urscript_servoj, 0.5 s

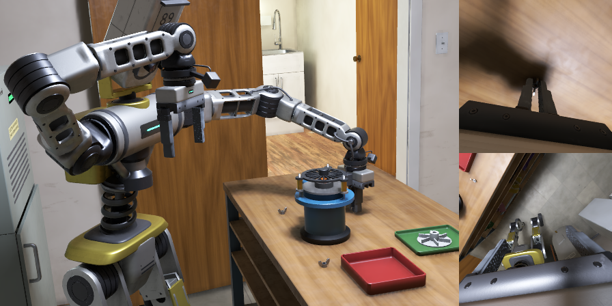R joints 144 48 -104 119 -47 97 -111, 295 -171 1224, 0 0 -100, 0 -100 0, 110. L joints 85 61 -108 66 -83 68 59, 476 476 878, 0 0 -100, 82 -57 0, 12. Torso joints 461. Base. Camera 894 -1154 1497, -44 86 -25, 90 44 -6
servoj([2.5059, 0.8401, -1.8143, 2.0752, -0.8127, 1.6949, -1.9353]) # right
rq_move(0) # right
servoj([1.4770, 1.0693, -1.8922, 1.1551, -1.4443, 1.1874, 1.0276]) # left
rq_move(227) # left
set_torso([0.461])
set_base([0.000, 0.000, 0.0000])

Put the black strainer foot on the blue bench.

servoj([1.4803, 1.0703, -1.8907, 1.1565, -1.4457, 1.1916, 1.0371]) # left
rq_move(185) # left
set_base([0.000, 0.000, 0.0001])
